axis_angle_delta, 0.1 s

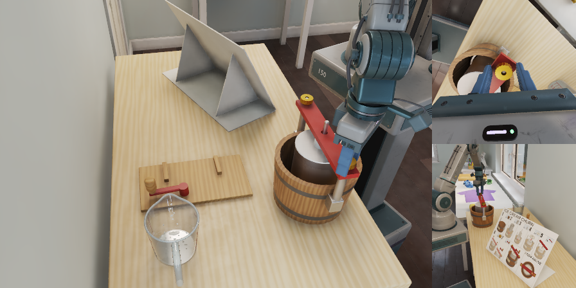R 458 317 226, 1 0 -100, 92 40 1, 42. Base. Camera 927 646 724, -36 -66 -66, -88 48 0

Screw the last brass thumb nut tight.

position: 0.0 0.0 0.0; rotation: -0.02 0.01 1.00 28.0
base: 0.0 0.0 0.0
